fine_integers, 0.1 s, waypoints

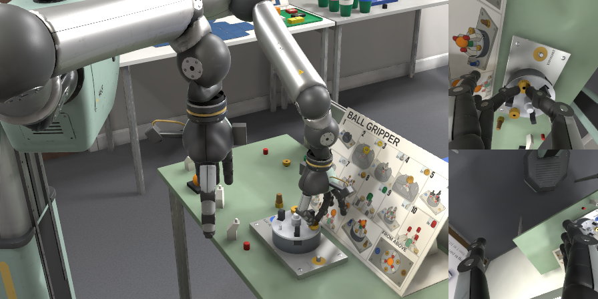R 361 -303 395, 0 0 -100, 0 100 0, 126, tips 0 -75 145, 23 74 147, 0 74 147, -23 74 147. L 564 82 94, -4 3 -100, -76 -65 1, 8, tips 0 13 143, 23 -78 145, 0 -13 145, -23 -81 144. Base. Camera 440 -1092 897, -6 88 -46, 100 5 -4
36077,-30325,39482,-6,-31394,-23,12610,0,-7533,14508,2303,7366,14673,0,7365,14673,-2303,7365,14673,56402,8208,9447,-28408,13127,765,753,0,1265,14331,2303,-7800,14470,0,-1258,14493,-2303,-8133,14377,0,0,0

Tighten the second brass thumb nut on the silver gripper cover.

36108,-30304,39514,-7,-31404,-5,12610,0,-7528,14510,2303,7360,14675,0,7360,14675,-2303,7360,14675,56480,8066,10014,-28370,13270,774,0,0,321,13875,2303,-7700,14570,0,531,13744,-2303,-7727,14505,-31,21,-1
